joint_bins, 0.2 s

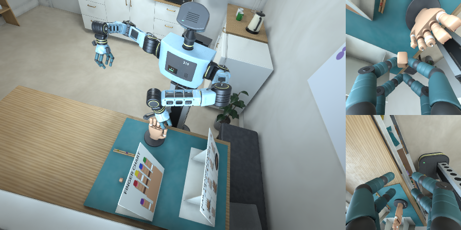R joints 109 120 -84 129 -78 102 19, 283 -442 290, 17 13 -98, -98 15 -15, 31, tips 19 -24 131, 19 24 131, -19 23 131, -19 -24 131. L joints 110 17 -108 83 -68 104 -77, 452 106 265, -20 32 -93, -75 -66 -6, 11, tips 19 12 130, 19 -15 130, -19 -5 130, -19 4 130. Torso joints 759. Base. Camera 970 275 1051, -59 -17 -79, -45 88 15

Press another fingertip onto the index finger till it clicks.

128 128 128 128 128 128 129 72 128 128 128 128 128 128 128 128 128 128 128 128 139 113 115 141 128 123 97 0 128 128 128 128 128 128 128 128 128 128 128 128 128 128 128 128
